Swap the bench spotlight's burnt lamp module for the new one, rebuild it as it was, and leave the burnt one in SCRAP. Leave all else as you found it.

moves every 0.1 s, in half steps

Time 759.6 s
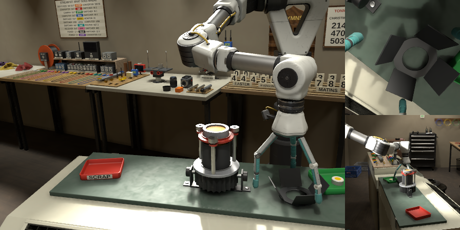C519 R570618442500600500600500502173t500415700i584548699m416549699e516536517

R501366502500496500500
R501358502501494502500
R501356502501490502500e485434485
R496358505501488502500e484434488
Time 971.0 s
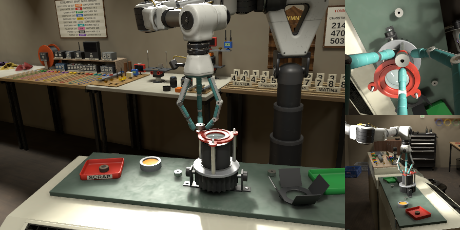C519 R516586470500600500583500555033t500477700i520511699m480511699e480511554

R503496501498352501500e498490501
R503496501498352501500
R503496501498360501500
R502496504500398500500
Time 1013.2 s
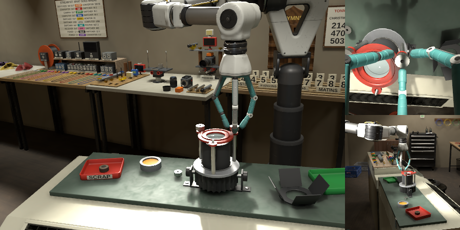C519 R539586464500600500584500446033t500477699i520511699m480512699e487509539

R504498503500352500500
R503496501498352501500
R501498502498352501500
R501496502498352501500
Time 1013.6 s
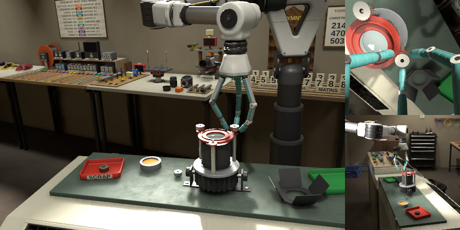C519 R539586464500600500597500526033t500477699i520511699m480512699e487508539

R502498504500352500500e497494504
R504496503500352500500
R504498503500352500500
R504498503500352500500
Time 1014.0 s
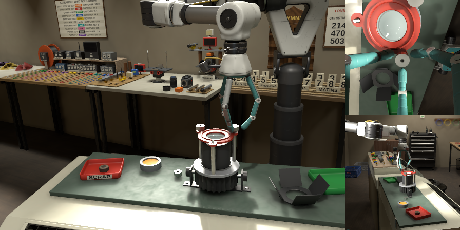C519 R539586464500600500545500589033t500477699i520511699m480512699e487507539

R501498502500352500500e498492501
R501496502500360500500
R503496501498400501500
R504496503498444501500
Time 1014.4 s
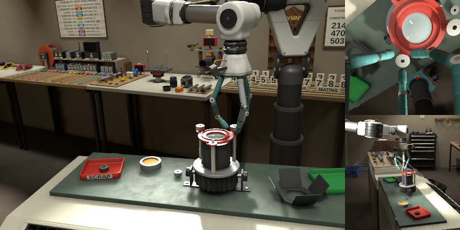C519 R539586464500600500476500597033t500477699i520511699m480512699e487506539

hold
R502498504500494500500
hold
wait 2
Rt500504500i496498500m504498500
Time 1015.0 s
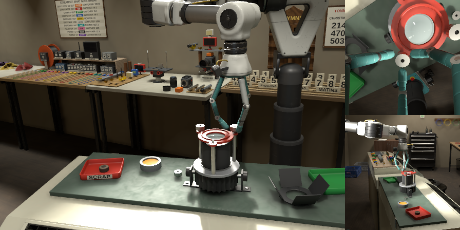C519 R539586464500600500471500596033t500477699i520511699m480512699e486506539

R503496501500502500500
R503496501500506500500t500504500m504498500
R503496501500518500500t500504500i496498500m504498500
R504498503500556500500t500504500m504498500
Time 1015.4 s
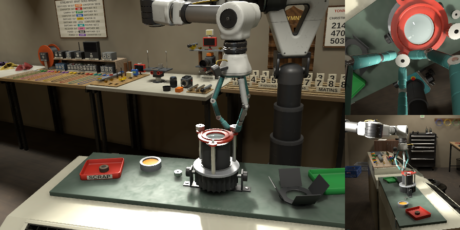C519 R539586464500600500474500597023t500482699i516509699m484509699e486506539

R504498503500598500500t500500501i499500500m500499500
R504498503500628500500t500504499i493497498m506496498
R501498502500642500500t500510496i487493495m512493495e499504503
R502498504500646500500t500510496i487494495m511494496
